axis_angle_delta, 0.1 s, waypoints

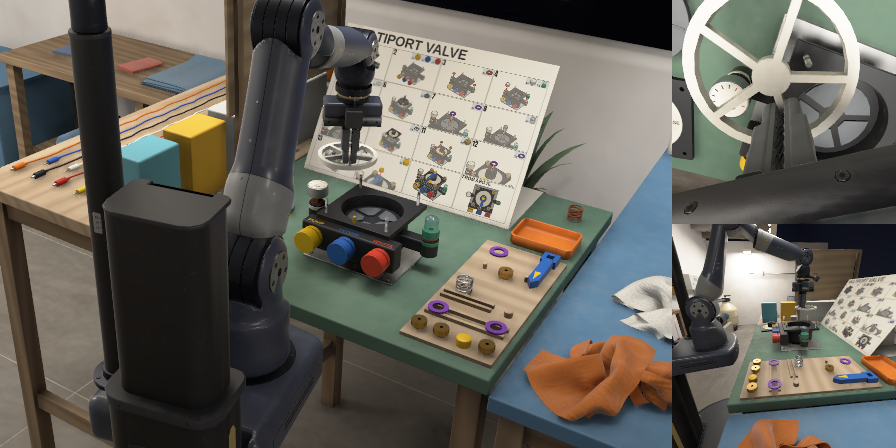R 529 -16 174, 0 1 -100, 40 -92 -1, 5. Base. Camera -966 -470 870, 84 27 -48, 32 -95 4

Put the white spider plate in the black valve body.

position: -5.7 -6.2 0.0; rotation: -0.57 0.53 -0.63 0.9; gripper: 0.3
base: 0.0 0.0 0.0
